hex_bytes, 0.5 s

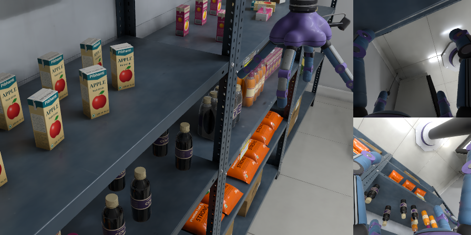R 296 414 856, 6 99 -11, -54 -6 -84, 170, tips 0 -96 179, 141 0 162, 0 94 179, -141 0 162. L -137 770 256, 0 100 0, 8 0 100, 195, tips 0 110 179, 110 0 179, 0 -110 179, -110 0 179. Camera 800, 1 51 86, 100 -2 0

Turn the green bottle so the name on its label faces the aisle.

779CDDAFA42FAAAA694C080089780A80080080080072B808800800800800800800800800800000800800800800800800800800800800800800
